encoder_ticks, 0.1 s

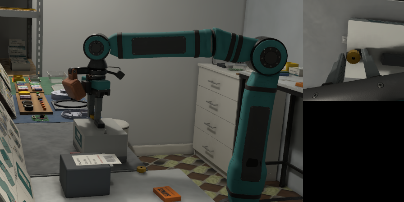R joints 9 -9 104 0 85 -34, 557 -78 105, 1 -1 -100, -42 91 -1, 33. Base. Camera 708 1407 465, -22 -95 -20, -98 21 6
2148,1943,3233,2045,3011,1665,33,0,0,2048

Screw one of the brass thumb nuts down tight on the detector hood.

2150,1943,3233,2048,3011,1247,33,0,0,2048
